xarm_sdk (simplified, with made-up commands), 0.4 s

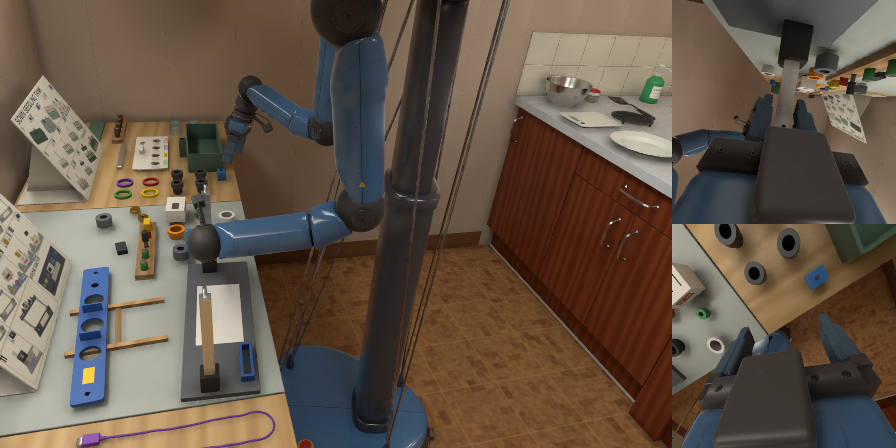R 378 -431 128, 26 3 -97, -16 -98 -8, 94. L 360 37 115, 18 -85 -49, 98 20 0, 32. Base. Camera 112 1088 813, -5 -85 -52, -100 1 8
right.set_servo_cartesian([378.0, -430.7, 127.9, -175.5, -14.4, -10.2])
right.set_gripper_position(850)
left.set_servo_cartesian([360.1, 36.7, 114.8, 179.8, 60.4, 101.4])
left.set_gripper_position(289)
base.move(0.0, 0.0, 0.0)

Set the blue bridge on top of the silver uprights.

right.set_servo_cartesian([377.9, -430.7, 128.2, -175.5, -14.3, -10.2])
left.set_servo_cartesian([357.7, 49.1, 122.5, 179.9, 60.4, 101.5])
left.set_gripper_position(337)
base.move(0.1, 0.1, 0.0)
